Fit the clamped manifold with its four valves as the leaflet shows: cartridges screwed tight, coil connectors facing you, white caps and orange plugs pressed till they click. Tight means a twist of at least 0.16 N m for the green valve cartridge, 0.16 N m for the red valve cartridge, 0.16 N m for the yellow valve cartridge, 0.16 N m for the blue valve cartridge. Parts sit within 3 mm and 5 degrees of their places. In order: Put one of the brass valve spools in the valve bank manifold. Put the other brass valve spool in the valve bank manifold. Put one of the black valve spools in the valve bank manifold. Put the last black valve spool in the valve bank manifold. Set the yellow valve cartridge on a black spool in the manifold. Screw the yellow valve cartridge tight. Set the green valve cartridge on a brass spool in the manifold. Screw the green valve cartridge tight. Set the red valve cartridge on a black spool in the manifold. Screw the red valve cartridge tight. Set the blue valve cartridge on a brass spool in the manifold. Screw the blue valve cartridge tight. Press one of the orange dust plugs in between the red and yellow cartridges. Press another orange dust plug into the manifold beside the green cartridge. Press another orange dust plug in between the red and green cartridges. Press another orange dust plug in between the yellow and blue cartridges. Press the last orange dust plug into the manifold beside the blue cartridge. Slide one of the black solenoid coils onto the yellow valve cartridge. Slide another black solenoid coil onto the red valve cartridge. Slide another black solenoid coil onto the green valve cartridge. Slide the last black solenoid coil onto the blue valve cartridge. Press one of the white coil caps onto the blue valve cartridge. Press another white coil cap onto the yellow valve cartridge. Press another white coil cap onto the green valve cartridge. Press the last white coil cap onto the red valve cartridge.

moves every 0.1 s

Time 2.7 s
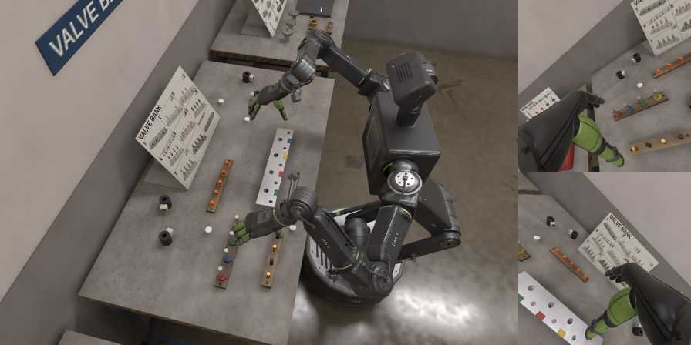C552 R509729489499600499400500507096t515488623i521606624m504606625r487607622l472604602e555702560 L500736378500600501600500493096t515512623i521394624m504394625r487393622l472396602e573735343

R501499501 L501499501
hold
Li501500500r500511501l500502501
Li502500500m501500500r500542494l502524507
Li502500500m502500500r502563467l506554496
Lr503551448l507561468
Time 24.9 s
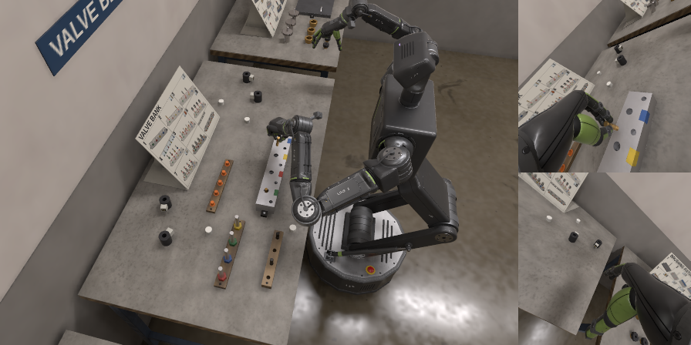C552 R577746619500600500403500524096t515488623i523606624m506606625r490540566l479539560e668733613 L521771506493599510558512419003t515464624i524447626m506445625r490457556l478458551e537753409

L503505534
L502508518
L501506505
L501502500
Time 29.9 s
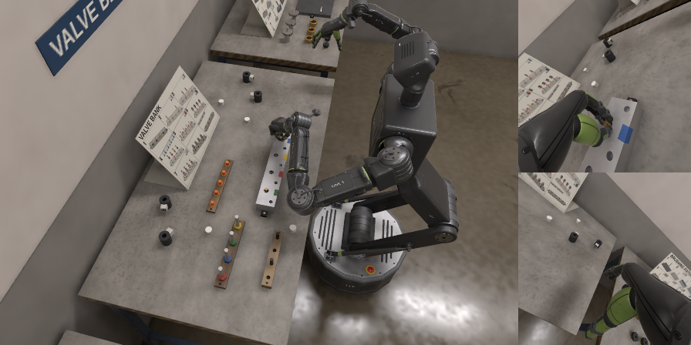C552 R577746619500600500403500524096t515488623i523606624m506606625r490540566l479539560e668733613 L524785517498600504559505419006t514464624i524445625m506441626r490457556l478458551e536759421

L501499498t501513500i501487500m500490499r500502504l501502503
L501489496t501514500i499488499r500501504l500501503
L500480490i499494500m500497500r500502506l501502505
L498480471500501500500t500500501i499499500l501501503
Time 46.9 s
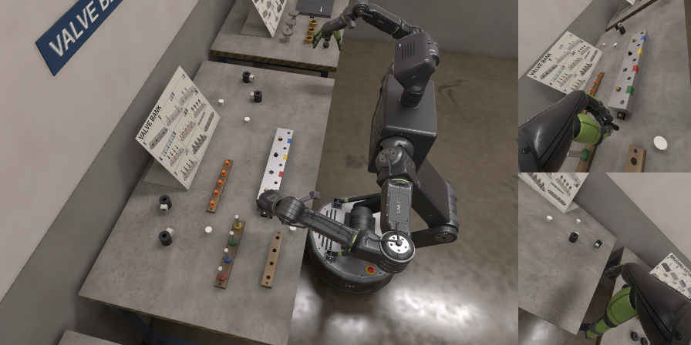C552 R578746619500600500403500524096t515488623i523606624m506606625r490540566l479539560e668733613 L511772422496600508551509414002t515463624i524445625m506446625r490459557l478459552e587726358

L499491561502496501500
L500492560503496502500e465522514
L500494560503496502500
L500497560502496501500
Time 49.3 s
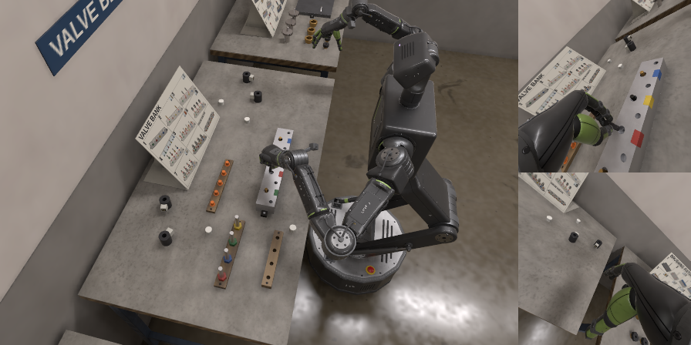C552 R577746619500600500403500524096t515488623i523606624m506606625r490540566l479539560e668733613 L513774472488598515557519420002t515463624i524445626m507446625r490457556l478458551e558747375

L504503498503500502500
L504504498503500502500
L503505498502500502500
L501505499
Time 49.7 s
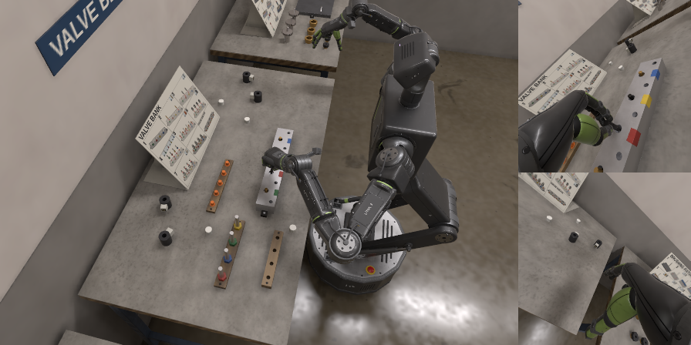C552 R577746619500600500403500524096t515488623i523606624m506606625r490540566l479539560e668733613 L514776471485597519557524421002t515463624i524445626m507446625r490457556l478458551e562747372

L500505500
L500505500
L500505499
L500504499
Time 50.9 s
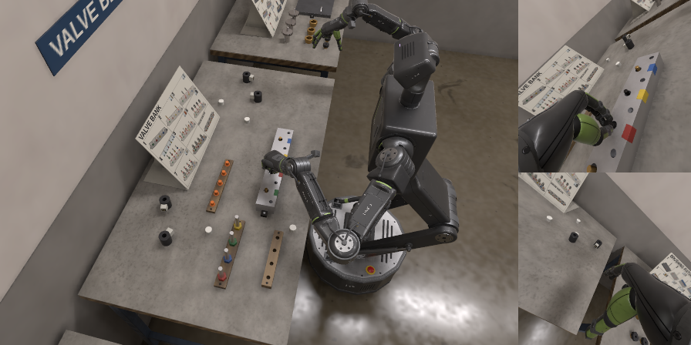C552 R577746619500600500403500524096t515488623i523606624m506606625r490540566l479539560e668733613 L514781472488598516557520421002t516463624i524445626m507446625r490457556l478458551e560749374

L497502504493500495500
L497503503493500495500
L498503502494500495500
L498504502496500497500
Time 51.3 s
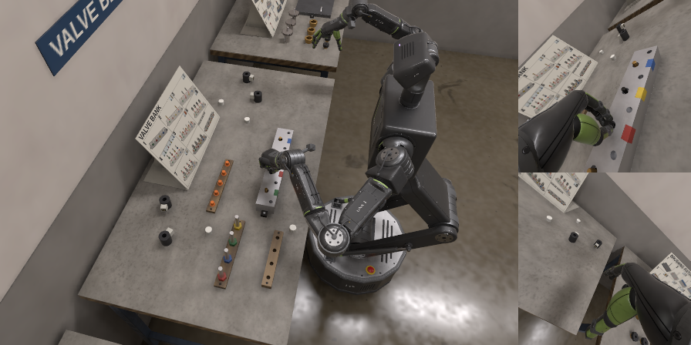C552 R577746619500600500403500524096t515488623i523606624m506606625r490540566l479539560e668733613 L513783473495600505558507419002t516463624i524445626m507446625r490457556l478458551e554750380

L499504501
L500505500
L501504499
hold
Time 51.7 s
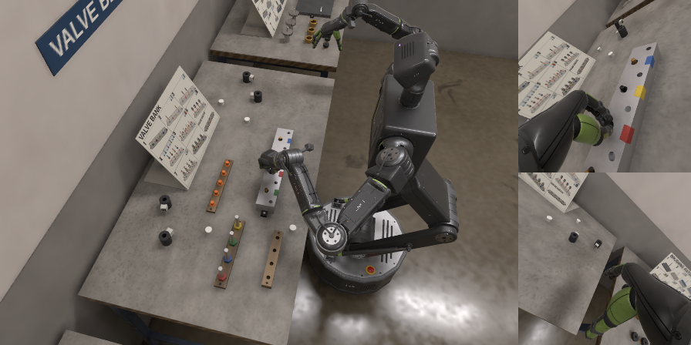C552 R577746619500600500403500524096t515488623i523606624m506606625r490540566l479539560e668733613 L513785473496600504558506419002t516463624i524445626m507446625r490457556l478458551e554751381

hold
L500501500t500493498i498507497m500502499
Lt500497499i499503499m500501500
L500501499500500499500t500501500i500499500m500499500
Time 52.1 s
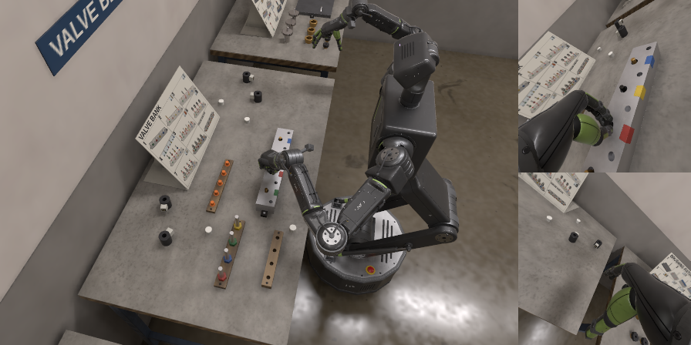C552 R577746619500600500403500524096t515488623i523606624m506606625r490540566l479539560e668733613 L513785473496600504558506419003t515463624i524445625m507446625r490457556l478458551e554751381

Lt500503500i500497500m500497500
Lt500505500i500495500m500495500
L500499499t500516501i500487500m500485500r500500503l500501502
L500491498t500527500i499481499m500478499r500501504l500502505
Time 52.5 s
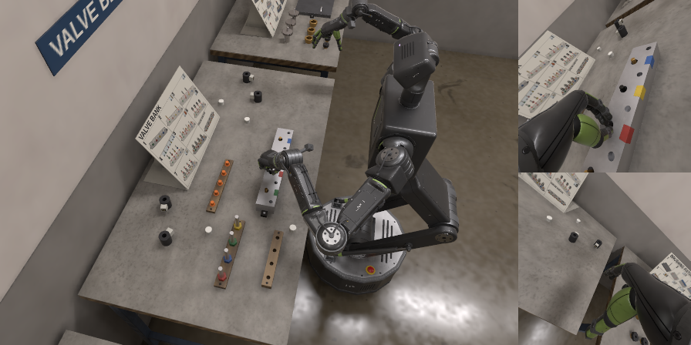C552 R577746619500600500403500524096t515488623i523606624m506606625r490540566l479539560e668733613 L513785473497600504558505419014t515467624i525438626m507439625r490457556l478459552e554751381

L497481493500499500500t500528499i499483500m500481500r500502507l500501504
L488478478499498500500t500511499m500490500
L479480462499497500500t499499500i500497500m500498501r500499503l500500502
L474485452500496499500t499494501r500500502
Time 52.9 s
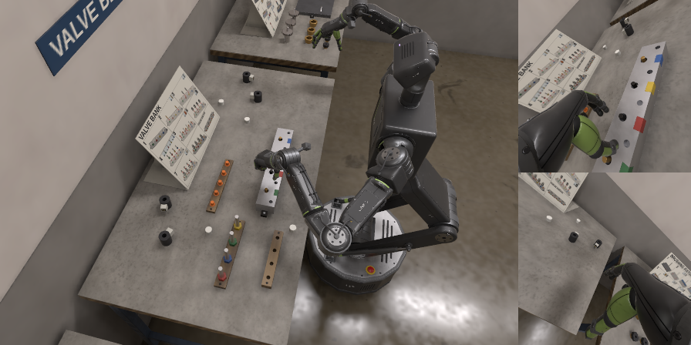C552 R577746619500600500403500524096t515488623i523606624m506606625r490540566l479539560e668733613 L508777465496600503561504421053t515489624i524422626m507421625r490459563l478460556e556746377

L473489449500495498500r500500502
L472492449499495498500l501500502
L472492450499495499500r500500502
L472492450499495499500r500501501
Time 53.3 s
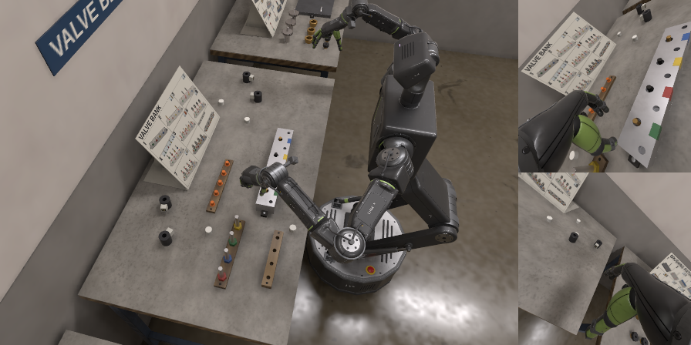C552 R577746619500600500403500524096t515488623i523606624m506606625r490540566l479539560e668733613 L496773443498600502567502425049t515485625i524422625m507422626r490459565l479460558e563742370

L473492450499495499500l500501501
L474493453499495499500
L477495457499496499500e499495500
L483501470e499495500
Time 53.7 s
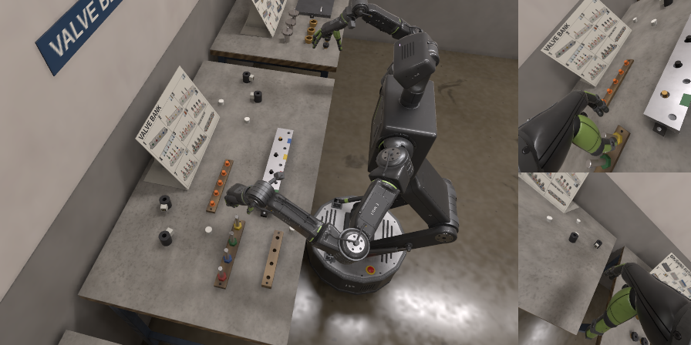C552 R577746619499600500403500524096t515488623i523606624m506606625r490540566l479539560e668733613 L484771422500600501572500430049t515485625i524422625m507422626r490460566l478461559e564740369

L491506483499499500500e500499500
L496505493
hold
hold
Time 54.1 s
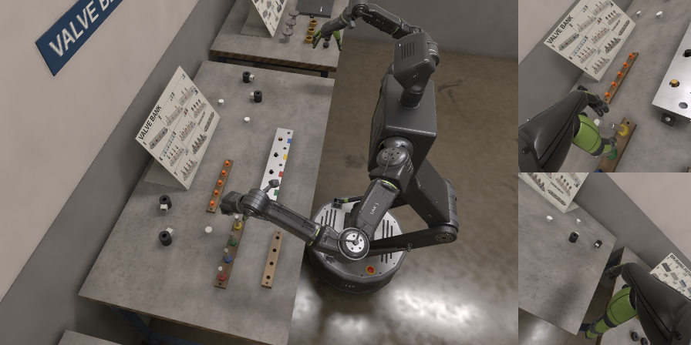C552 R577746619500600500403500524096t515488623i523606624m506606625r490540566l479539560e668733613 L481772417500600500572500431049t515485625i524422625m507422626r490460566l478461559e564739369

hold
hold
hold
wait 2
L500507500t500495500i500505500m500506500
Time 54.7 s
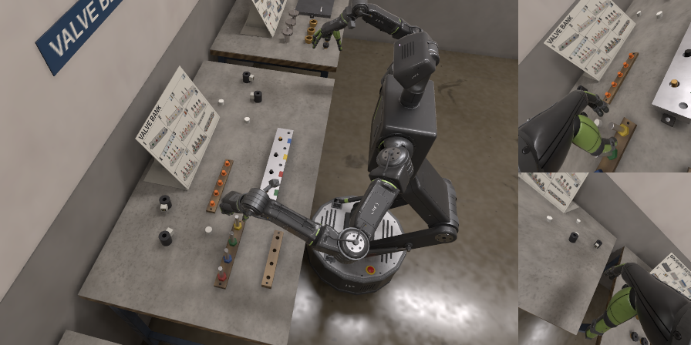C552 R577746619500600500403500524096t515488623i523606624m506606625r490540566l479539560e668733613 L481773418500600500572500431048t515485625i524422625m507422626r490460566l478461559e564739369

L499515500
L499525500t500495500i500505500m500506500
L498533500t500495500i500505500m500506500
L499535500t500496500i500504500m500506500
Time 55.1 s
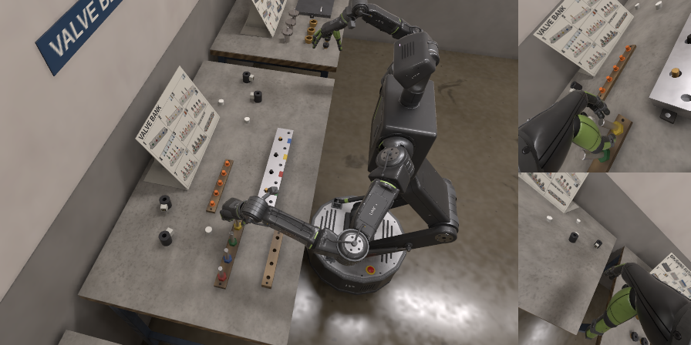C552 R577746619500600500403500524096t515488623i523606624m506606625r490540566l479539560e668733613 L481785418500600500572500431034t515479625i524429625m507430626r490460566l478461559e564742369

L499533500t500495500i500505500m500506500
L500524500t500495500i500505500m500506500
L500516500t500495500m500506500
L500507500t500495500i500505500m500501500
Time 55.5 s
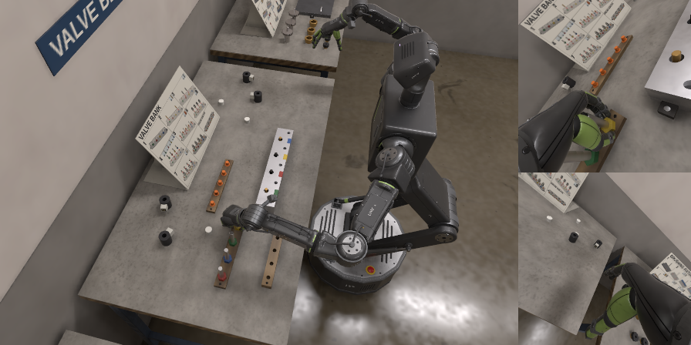C552 R577746619500600500403500524096t515488623i523606624m506606625r490540566l479539560e668733613 L480794418500600500572500431024t515474625i524434625m507436626r490460566l478461559e565745370

L501502500t500499500i500505500
Li500502500
Lt501490498i499503499m499507498r500500499
Lt502481495i499507498m499511496r500500497l501500498
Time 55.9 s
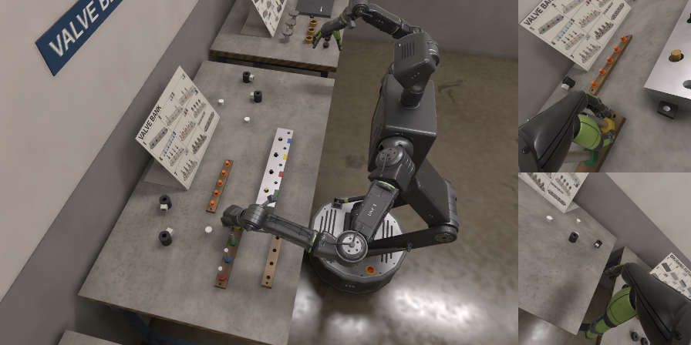C552 R577746619500600500403500524096t515488623i523606624m506606625r490540566l479539560e668733613 L481794418500600500572500431022t515473625i524436625m506436626r490460565l478461559e565745370

Lt503475492i498510497m499514495
Lt502476492i498510497r500500497l501499497
Lm500514494r500500497
L500498499i499510496r500500497l501500497
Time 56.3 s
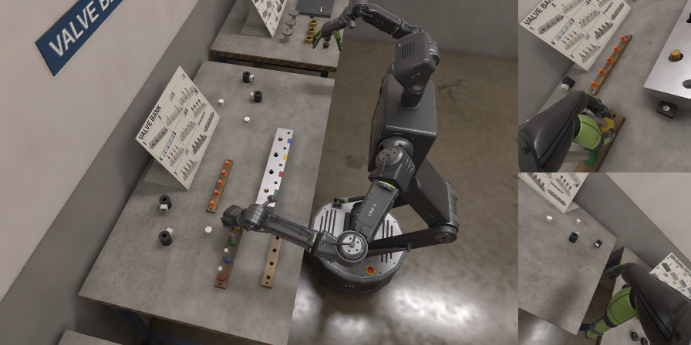C552 R577746619500600500403500524096t515488623i523606624m506606625r490540566l479539560e668733613 L481794418500600500572500431020t516471624i523437625m506436626r490460561l479460556e565745370

L500489499r500500497l500500498
L501477502500497500500t499484495i499507498m500511496r500500497l500500498
L506467511500488500500t500482494m500512495r500499497l500500498
L511465522500479500500t499484495i498505499m500511496l500499498
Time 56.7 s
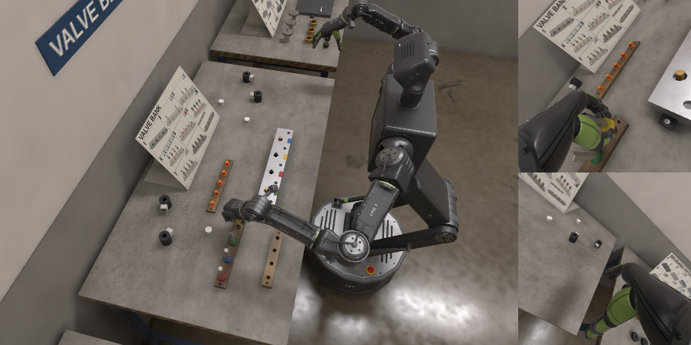C552 R577746619500600500403500524096t515488623i523606624m506606625r490540566l479539560e668733613 L482784421501600500580500440020t516472624i524437625m507436626r491460558l479460553e565743369

L516474533500473500500t500481494i498507498m499512495l500499498
L518486540500470500500t500479493i498508497m499513495r499499499
L519492542500468500500t500477492i498510497m499514494l500499499
L518492540501467500500r499499499
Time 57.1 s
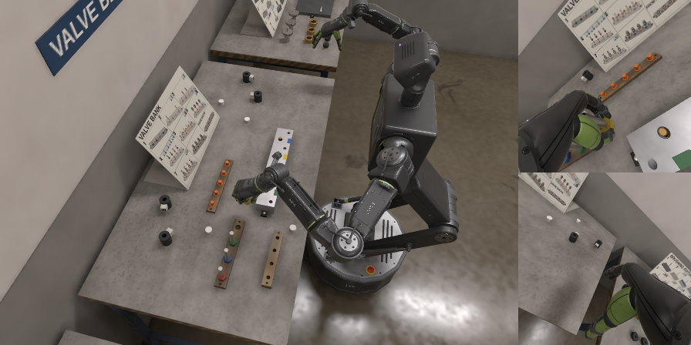C552 R577746619500600500403500524096t515488623i523606624m506606625r490540566l479539560e668733613 L490778438501600500598499480019t516471624i523438625m506436626r490459557l478459551e561743372

L517493538501467500500r500498499l500499499e467510531
L517493537500466500500e462509540
L517494537500466500500e461509548
L518496538500467499500e462502552
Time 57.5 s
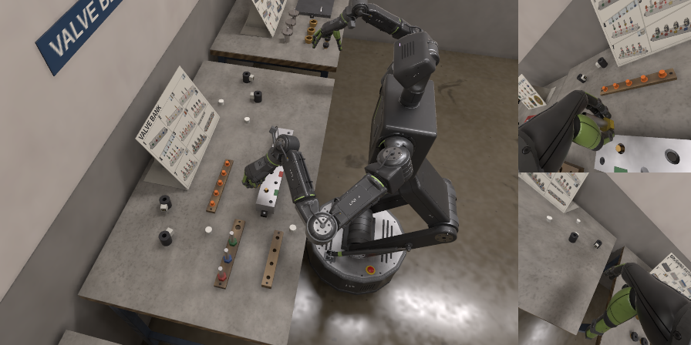C552 R577746619500600500403500524096t515488623i523606624m506606625r490540566l479539560e668733613 L498776454500600501595500530019t515471624i523438625m505436626r490457556l478458551e546748388

L516498534500472499500e468487545
L514498530500476499500e472463538
L513498527500476499500e476448537
Re501500500 L515498531500473499500e479444546
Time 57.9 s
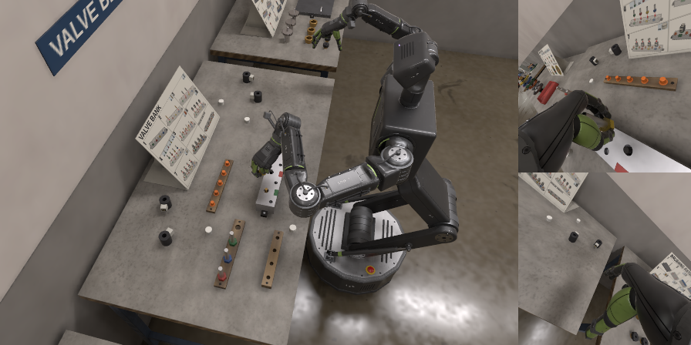C552 R577746619500600500403500524096t515488623i523606624m506606625r490540566l479539560e668733613 L504776467500600500577500564019t515471624i523438625m505436626r490457556l478458551e534735405

L518497537500470499500e484448556
L520497540500468500500t499478493e490459563
L520497541500469500500e496472562
L520498541501472500500e501479558
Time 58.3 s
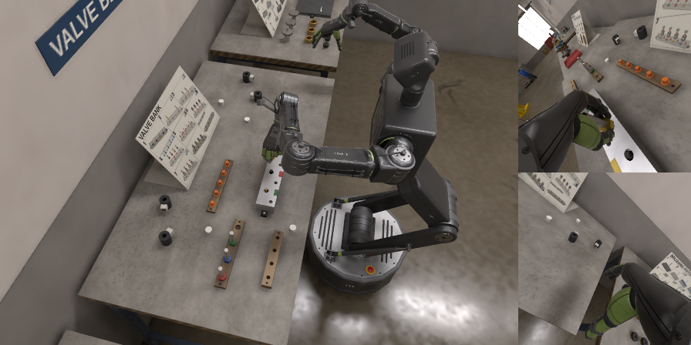C552 R577746620500600500403500524096t515488623i523606624m506606625r490540566l479539560e668733613 L512775485500600499540501592019t515471624i523438625m505436626r490457556l478458551e530716432

L519501536501477499500e504488550
L514505525501485499500e505492535
L508507514501492500500e504495522
L504504505e502498510
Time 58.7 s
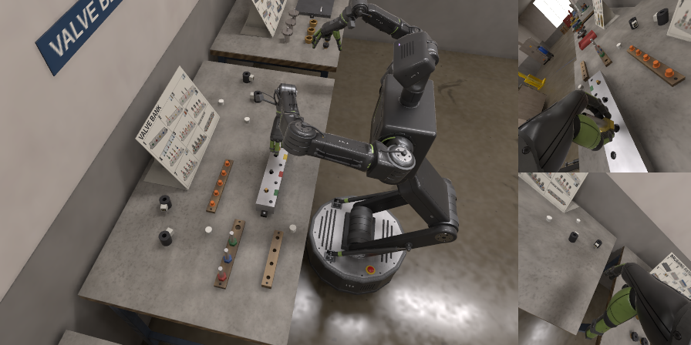C552 R577746619500600500403500524096t515488623i523606624m506606625r490540566l479539560e668733613 L517777495500600500520500598019t514472624i523438625m505436626r490457556l478458551e531712448

hold
L501499499500500499500
hold
L500499499500500500500
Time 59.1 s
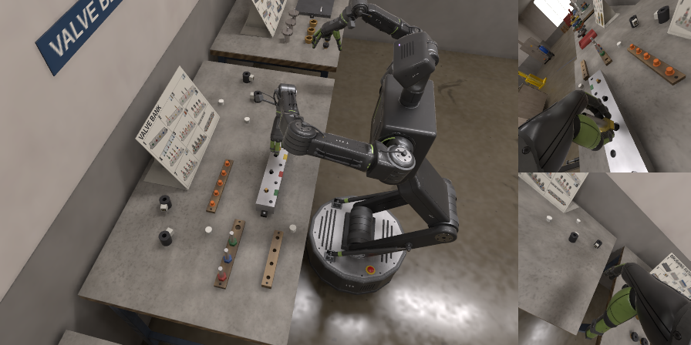C552 R577746619500600500403500524096t515488623i523606624m506606625r490540566l479539560e668733613 L517778495501600500520500598019t514472624i523438625m505436626r490457556l478458551e531712448

hold
L499501498
L498503497e501496502
L498503498e502493503
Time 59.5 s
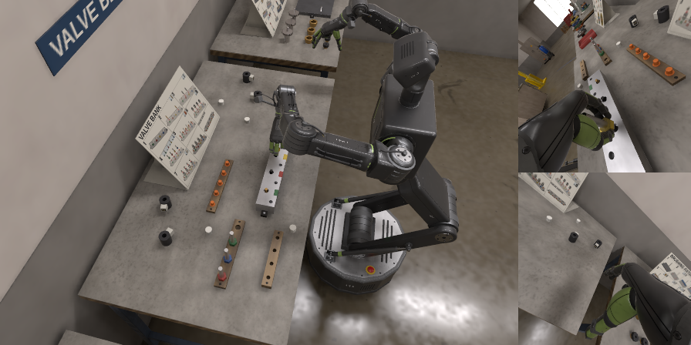C552 R577746619500600500403500524096t515488623i523606624m506606625r490540566l479539560e668733613 L516779495500600500520500598019t514472624i523438625m505436626r490457556l478458551e532712448

L500501499e502493503
L501501498e502494503
L502502498e502494502
L501503498e501498503
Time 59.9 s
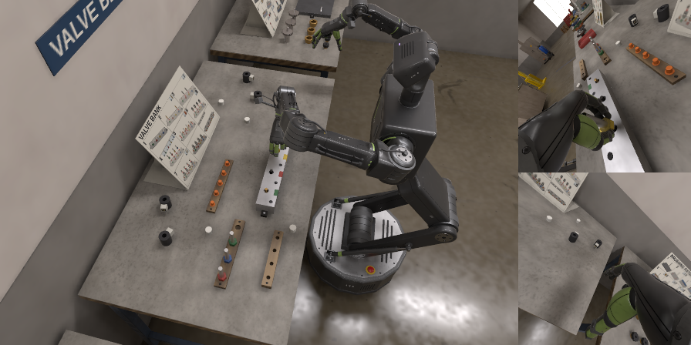C552 R577746619500600500403500524096t515488623i523606624m506606625r490540566l479539560e668733613 L516780495500600500520500598019t514472624i523438625m505436626r490457556l478458551e532709449

L500503499e501498504
L500505500e502497504
L501504500
L501503499
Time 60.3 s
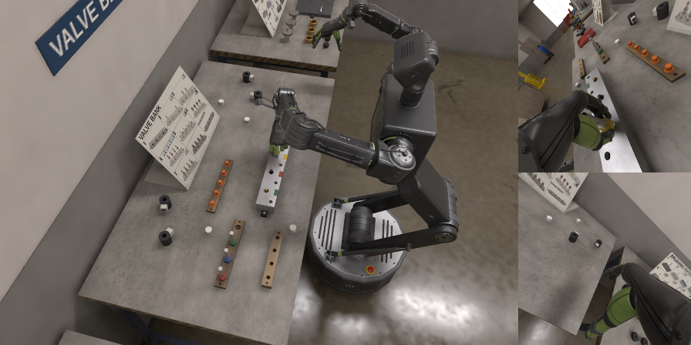C552 R577746619500600500403500524096t515488623i523606624m506606625r490540566l479539560e668733613 L516782495500600500520500598019t514472624i523438625m505436626r490457556l478458551e533709450

L501503498
L501504498
L500504499
hold
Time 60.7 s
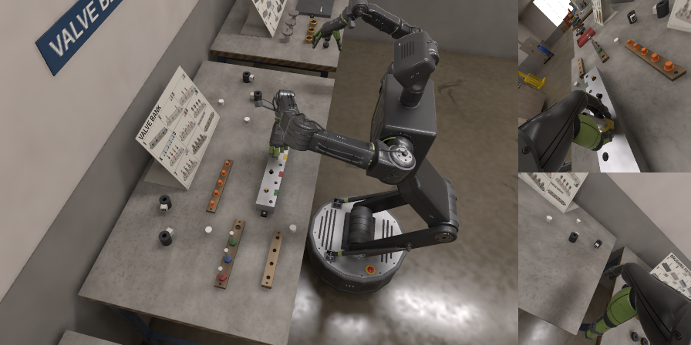C552 R577746619500600500403500524096t515488623i523606624m506606625r490540566l479539560e668733613 L516785495500600500520500598019t514472624i523438625m505436626r490457556l478458551e532710450

hold
L500499500501521500500
L500499500501543501500
L500499500500551501500e501485480
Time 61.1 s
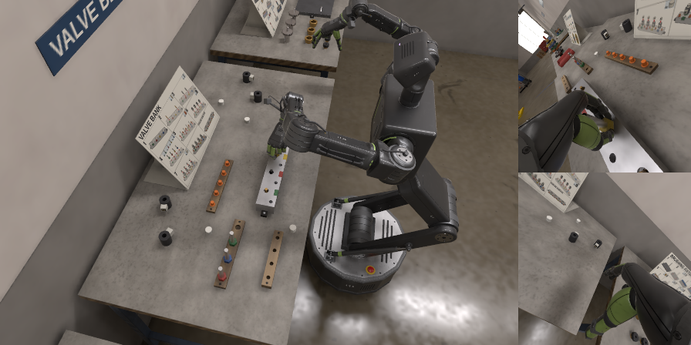C552 R577746619500600500403500524096t515488623i523606624m506606625r490540566l479539560e668733613 L516785495500600500558500582019t514472624i523439625m505436626r490457556l478458551e532708447

L499499500500551501500
L499498500500551500500e502486469
L499498500500550500500
L499498500500551501500e503494458
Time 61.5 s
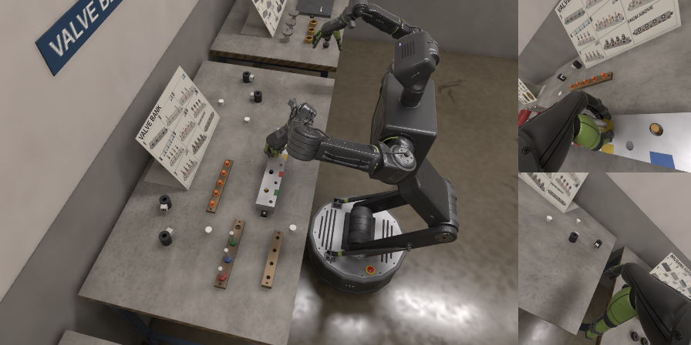C552 R577746619499600500403500524096t515488623i523606624m506606625r490540566l479539560e668733613 L517785495501600500598499518019t513472625i523440625m505437626r490457556l478458551e533702434

L499498499500550501500e505496456
L498498499500550501500t500476492i499506497
L498499499500550500500e509501456
L498499499500547500500
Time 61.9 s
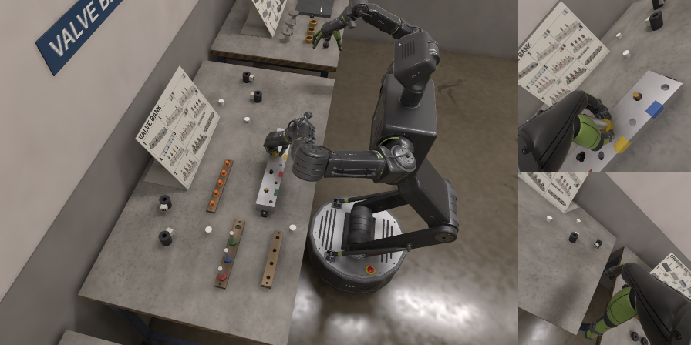C552 R578746619499600500403500524096t515488623i523606624m506606625r490540566l479539560e668733613 L518785495501600499584499445019t514473625i523440624m505437625r490457556l478458551e536702415

L498499498500544500500e510494476
L497499499501537500500e509486491
L497499499501528500500
L497499499500523500500
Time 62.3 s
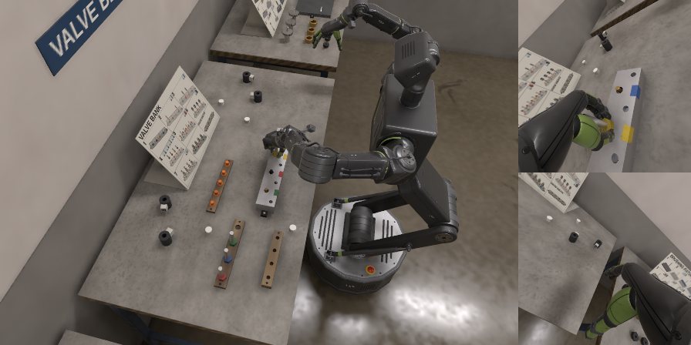C552 R578746619499600500403499524096t515488623i523606624m506606625r490540566l479539560e668733613 L518785495500600499546499411019t514473625i523440624m505437625r490457556l478458551e539697409

L496499499500521500500e500503497
L496499499501521499500e495525486
L497499499501524499500e492542481
L497499499501527499500
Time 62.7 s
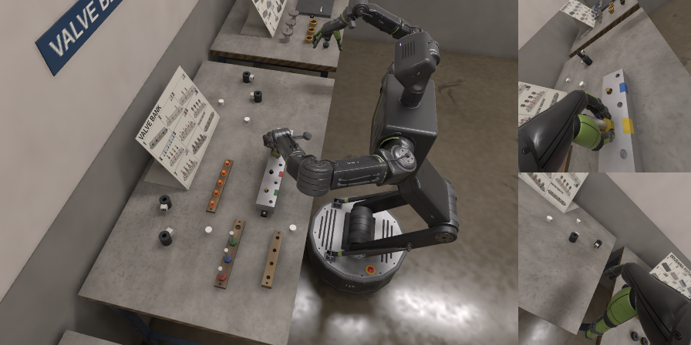C552 R578746619499600500403499524096t515488623i523606624m506606625r490540566l479539560e668733613 L518785495500600499512499401019t515473625i523439624m505437625r490457556l478458551e538705405

L497499499501530499500
L497499499500534499500
L497499499500541499500e489528516
L497499499501547499500
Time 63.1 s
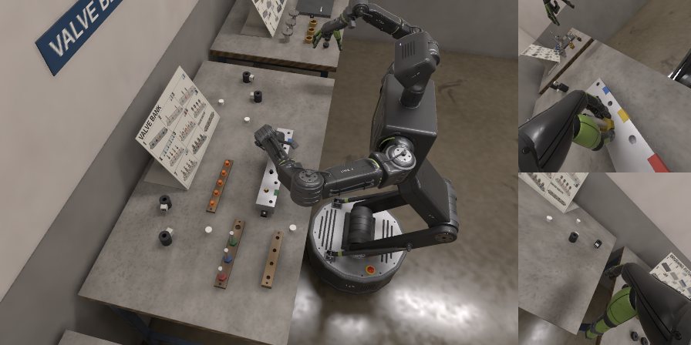C552 R578746619499600500403499524096t515488623i523606624m506606625r490540566l479539560e668733613 L518785495499600499458499409019t516472624i523439624m505437625r490457556l478458551e534720406

L498499499501550499500t496477492i499507498e487517536
L498499499500551499500
L498499500500551499500e490508548
L498499500500551499500
